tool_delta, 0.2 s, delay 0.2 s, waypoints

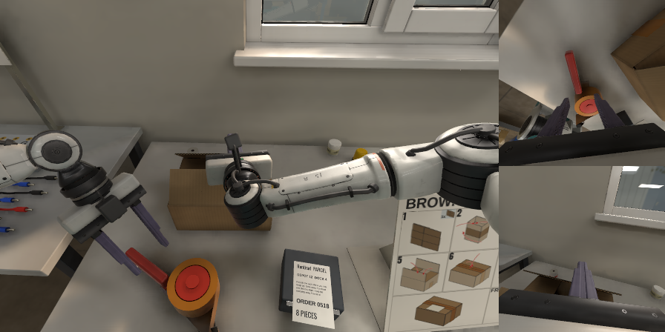R -45 353 479, -16 21 96, 99 2 16, 0. L -210 461 226, 35 91 -21, 57 -3 82, 60. Base. Head 0 43. Camera 574, 0 68 73, 100 0 0

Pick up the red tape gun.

R497502499499504498501 L498494507502498496500 B500500500 E497500
